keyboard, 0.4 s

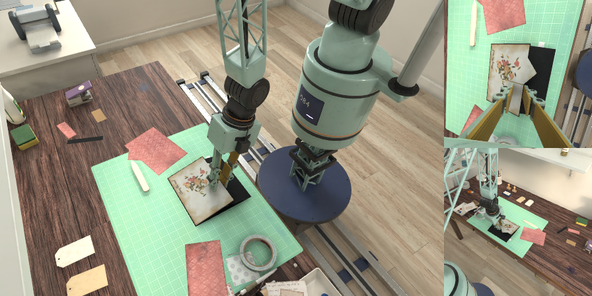R -7 791 546, -21 96 -17, 82 27 50, 27. Camera 839, 0 75 66, 100 0 0

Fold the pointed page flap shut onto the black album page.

> d3 f7 w1 x3
